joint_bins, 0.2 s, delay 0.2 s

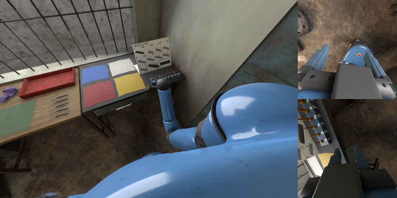R joints 10 9 121 -10 -100 89, 539 -334 974, 46 -26 -85, -84 17 -51, 38. L joints 73 0 107 0 -107 -28, 180 550 803, 0 0 -100, 71 -71 0, 94. Torso joints 672. Base. Head -25 54. Camera 97 -30 1588, 53 -24 -81, -41 -91 0

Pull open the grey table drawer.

128 129 129 128 126 128 102 128 128 130 128 126 128 255 118 128 128 128 128 128
